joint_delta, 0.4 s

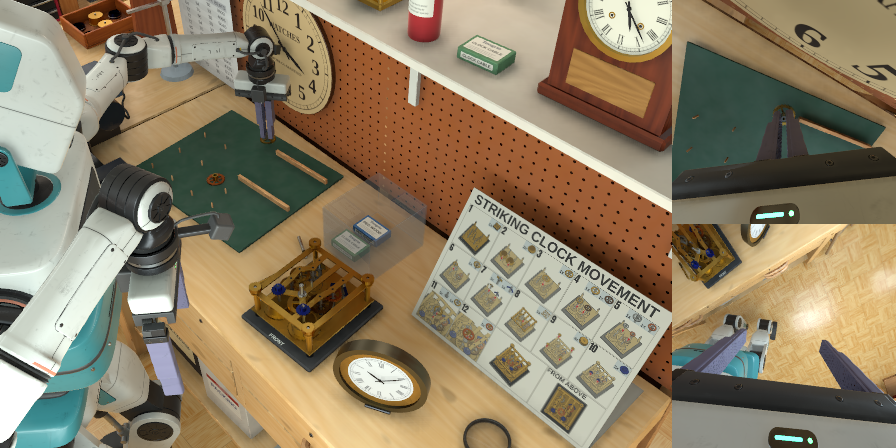R joints 158 55 -114 109 -43 110 -125, 301 -265 411, 0 0 -100, 0 -100 0, 128. L joints 80 76 -89 60 -88 81 -123, 422 641 58, 0 0 -100, 96 -29 0, 8. Torso joints 352. Base. Camera 465 -866 1199, 6 71 -70, 100 -10 -1

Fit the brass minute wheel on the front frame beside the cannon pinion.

L562521542684467602664492 B500500500
